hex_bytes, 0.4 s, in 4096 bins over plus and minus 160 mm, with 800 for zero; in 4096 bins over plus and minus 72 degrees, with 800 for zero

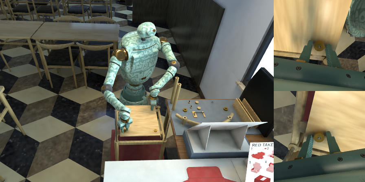R -37 1234 968, 0 100 -1, 82 0 57, 34. L 198 1233 1232, 0 100 0, 3 0 100, 34. Base. Camera 1976, 3 65 76, 100 -5 0

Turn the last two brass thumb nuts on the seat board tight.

8007FF7FE7FF7FF2E0B07801804804803803CDBFFA800800800
